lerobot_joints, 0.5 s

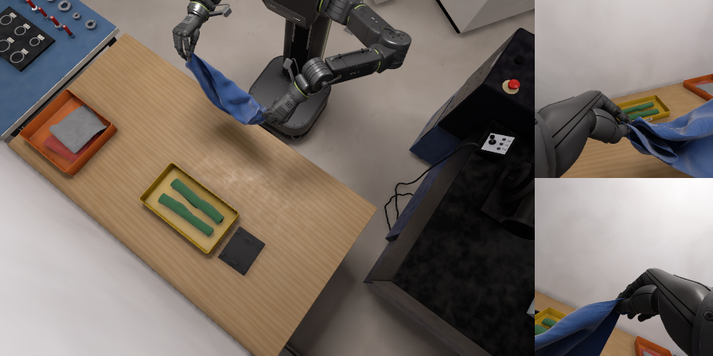R joints 107 30 -73 99 41 -74 80, 618 -37 1247, 61 28 -74, 79 -13 60, 0, tips 11 38 105, 19 44 106, 3 40 106, -11 38 102, -23 40 92. L joints 126 56 -108 90 102 -50 50, 611 231 1160, 16 -51 -85, -99 -10 -13, 0, tips 13 -38 103, 18 -46 107, 3 -38 105, -11 -38 102, -24 -40 91. Torso joints 651. Base. Camera 1012 503 2095, -24 -16 -96, -55 83 0
{"right_j1.pos": 106.6, "right_j2.pos": 29.6, "right_j3.pos": -72.9, "right_j4.pos": 98.7, "right_j5.pos": 41.2, "right_j6.pos": -73.7, "right_j7.pos": 80.2, "right_grip.pos": 0, "right_thumb_x.pos": 11.5, "right_thumb_y.pos": 38.4, "right_thumb_z.pos": 104.8, "right_index_x.pos": 18.5, "right_index_y.pos": 44.3, "right_index_z.pos": 106.2, "right_middle_x.pos": 2.8, "right_middle_y.pos": 40.3, "right_middle_z.pos": 105.9, "right_ring_x.pos": -10.6, "right_ring_y.pos": 38.5, "right_ring_z.pos": 102.3, "right_little_x.pos": -23.5, "right_little_y.pos": 39.6, "right_little_z.pos": 91.8, "left_j1.pos": 126.4, "left_j2.pos": 56.3, "left_j3.pos": -107.8, "left_j4.pos": 90.1, "left_j5.pos": 101.7, "left_j6.pos": -50.1, "left_j7.pos": 49.7, "left_grip.pos": 0, "left_thumb_x.pos": 12.6, "left_thumb_y.pos": -37.9, "left_thumb_z.pos": 103.1, "left_index_x.pos": 18.4, "left_index_y.pos": -45.7, "left_index_z.pos": 106.5, "left_middle_x.pos": 2.8, "left_middle_y.pos": -38.3, "left_middle_z.pos": 105.4, "left_ring_x.pos": -11.0, "left_ring_y.pos": -38.1, "left_ring_z.pos": 102.3, "left_little_x.pos": -23.5, "left_little_y.pos": -40.2, "left_little_z.pos": 91.3, "t1.pos": 650.6, "forward.pos": 0.0, "left.pos": 0.0, "turn_left.pos": 0.0}

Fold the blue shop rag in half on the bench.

{"right_j1.pos": 121.2, "right_j2.pos": 22.8, "right_j3.pos": -84.3, "right_j4.pos": 88.4, "right_j5.pos": 50.5, "right_j6.pos": -71.3, "right_j7.pos": 71.1, "right_grip.pos": 0, "right_thumb_x.pos": 18.8, "right_thumb_y.pos": 78.7, "right_thumb_z.pos": 79.0, "right_index_x.pos": 15.2, "right_index_y.pos": 19.0, "right_index_z.pos": 93.1, "right_middle_x.pos": 4.9, "right_middle_y.pos": 27.9, "right_middle_z.pos": 98.7, "right_ring_x.pos": -10.6, "right_ring_y.pos": 38.4, "right_ring_z.pos": 102.3, "right_little_x.pos": -23.6, "right_little_y.pos": 39.5, "right_little_z.pos": 91.8, "left_j1.pos": 119.0, "left_j2.pos": 57.2, "left_j3.pos": -106.2, "left_j4.pos": 89.4, "left_j5.pos": 110.7, "left_j6.pos": -46.7, "left_j7.pos": 43.5, "left_grip.pos": 0, "left_thumb_x.pos": 17.9, "left_thumb_y.pos": -70.2, "left_thumb_z.pos": 81.3, "left_index_x.pos": 15.1, "left_index_y.pos": -18.9, "left_index_z.pos": 92.7, "left_middle_x.pos": 5.0, "left_middle_y.pos": -27.2, "left_middle_z.pos": 98.1, "left_ring_x.pos": -11.0, "left_ring_y.pos": -38.0, "left_ring_z.pos": 102.3, "left_little_x.pos": -23.3, "left_little_y.pos": -41.0, "left_little_z.pos": 91.3, "t1.pos": 651.0, "forward.pos": -0.1, "left.pos": 0.2, "turn_left.pos": 0.0}
